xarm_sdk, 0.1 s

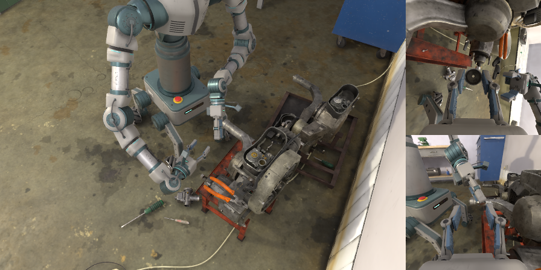R 439 -161 477, -36 93 -7, 93 36 0, 52. L 421 -49 444, 63 -42 -66, 32 -63 70, 35. Base. Camera 1025 -587 1575, -47 35 -81, 60 80 0
right.set_servo_cartesian([439.2, -160.5, 476.9, -178.6, -86.0, 109.9])
right.set_gripper_position(464)
left.set_servo_cartesian([420.7, -49.3, 444.4, 133.1, -15.3, 42.5])
left.set_gripper_position(314)
base.move(0.0, 0.0, 0.0)

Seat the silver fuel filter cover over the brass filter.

right.set_servo_cartesian([433.1, -139.4, 475.2, -182.7, -85.7, 113.9])
right.set_gripper_position(466)
left.set_servo_cartesian([412.6, -55.4, 473.0, 119.9, -11.9, 43.6])
left.set_gripper_position(264)
base.move(0.0, -0.1, 0.0)
